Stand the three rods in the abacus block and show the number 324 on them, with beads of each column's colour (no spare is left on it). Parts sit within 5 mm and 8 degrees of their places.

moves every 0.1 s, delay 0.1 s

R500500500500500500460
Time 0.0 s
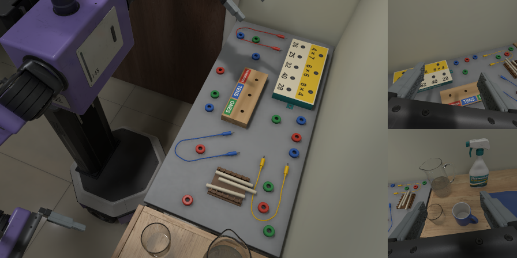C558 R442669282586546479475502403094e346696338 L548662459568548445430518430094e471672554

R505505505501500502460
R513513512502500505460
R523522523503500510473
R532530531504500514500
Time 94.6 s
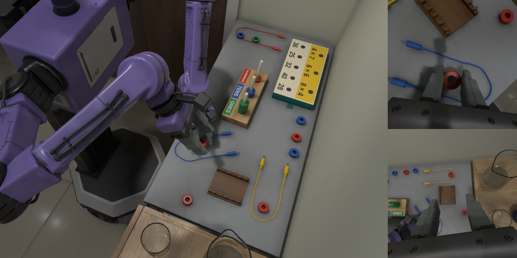C558 R508658340554583485473500404048e413642305 L511733383517587453406500467032e500621460

L534460543500491500500e485466539
L535462545500491500500
L535464546501491501500
L535467548501491501500
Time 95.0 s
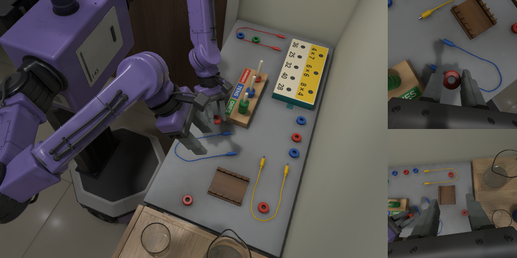C558 R508658340554583485473500404048e413641305 L523719397522586455410500457032e495609473

L536469549501491501500
L537473550501491500500
L538476551501491500500
L539480552501491500500e492509552
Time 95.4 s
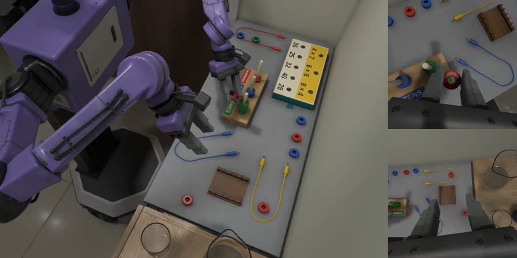C558 R508658341554583485473500404048e413641305 L535708414526587458415500448032e497609497

L541483553500491500500e491511547
L542488554500491500500e491513542
L542494555500491500500e493515537
L540502554501491500500
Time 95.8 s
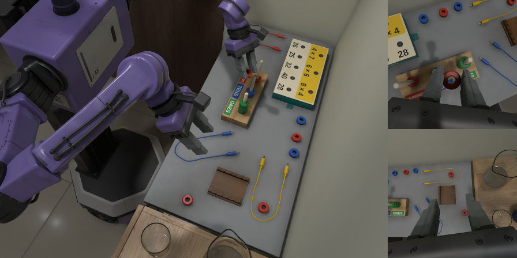C558 R508658340554583485473500404048e413642305 L549703432530587460420499439032e494613514

L538508551501492500500
L531511541501493500500
L523510530501495500500
L513507517
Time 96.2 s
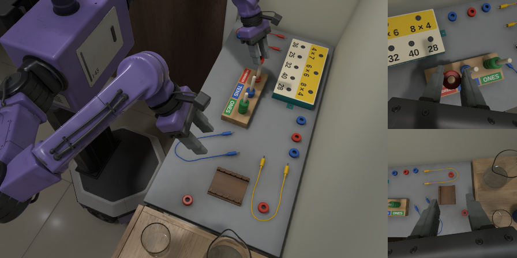C558 R508657341554583485473500404048e413642305 L561705448533587463426499433032e493619524

L507503508
hold
L501500501
hold
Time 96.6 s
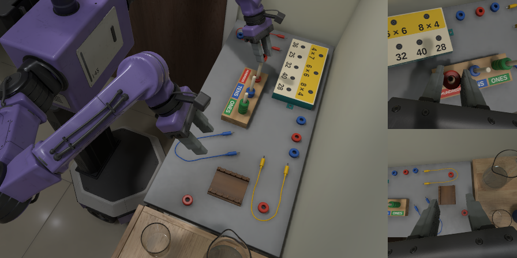C558 R508658340554583485473500404048e413641305 L563706451534587464427500431032e493621526

hold
L500502500
L500505500500499500500
L500509500
L500514500
L500525500
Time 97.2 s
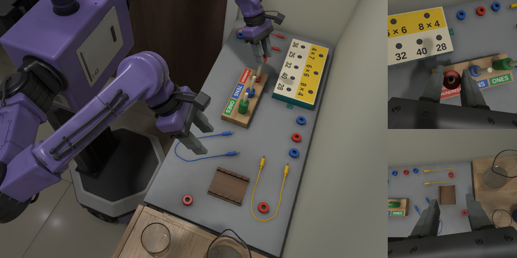C558 R508658340554583485473500404048e413641305 L563707451534587464428500431032e494621525

L500537500
L500547500e518510484
L500549500e519510481
L499540500e515508483
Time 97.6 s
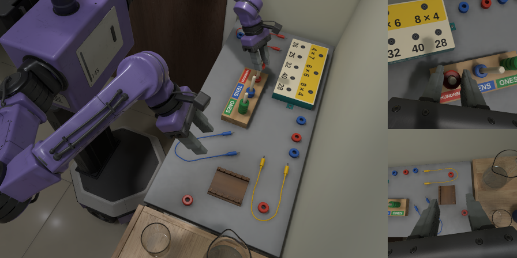C558 R508657341554583485473500404048e413641305 L564719451534587465428500431032e498624522

L499526500e510506489
L499513501e505503494
Le502501498
hold
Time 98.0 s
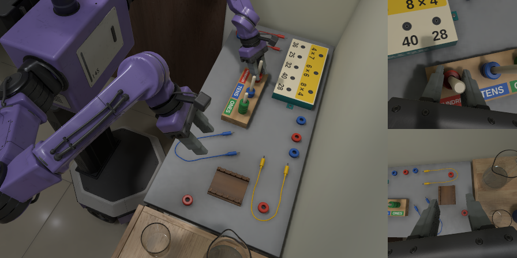C558 R508658340554583485473500404048e413641305 L563730451534587464428500431032e502626517

L500500500
hold
L500500500500500500516
hold
hold
